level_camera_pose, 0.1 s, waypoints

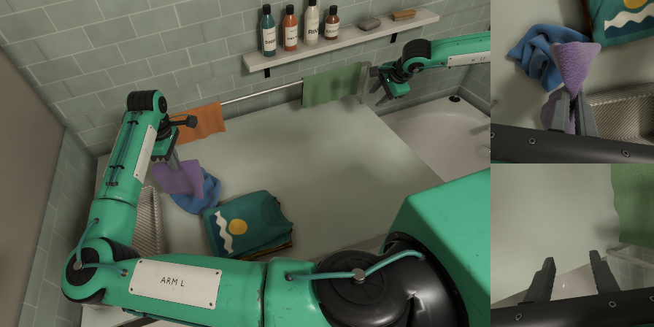R 382 635 829, -21 90 38, -21 -43 88, 44. L -280 581 542, 1 100 -1, -10 -1 -100, 8. Base. Camera 820, -10 74 67, 99 13 0
R595659457479590538479457588044 L430645386501600499490499400008 B500500500

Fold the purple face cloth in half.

R596659457478590538479457588044 L423645383501600499496499400005
